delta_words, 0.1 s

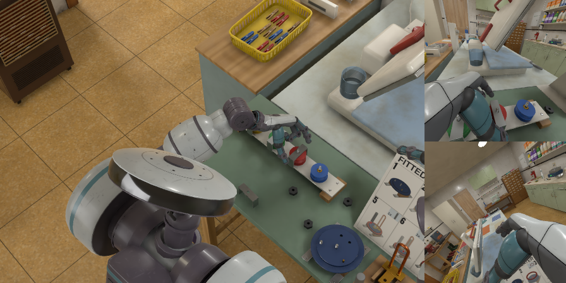R 428 1161 800, -27 47 84, 96 2 29, 119, tips 21 -14 152, 30 130 154, 6 130 155. L 171 1669 1147, 42 80 -43, -72 0 -70, 62, tips 22 -1 154, 21 -113 155, 9 -54 87. Camera 2547, -5 81 58, 100 6 0

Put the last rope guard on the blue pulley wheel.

R right 0t500500500 L left 12 up 18 near 3 ccw 4 open 2t500501500i500499500m500500505
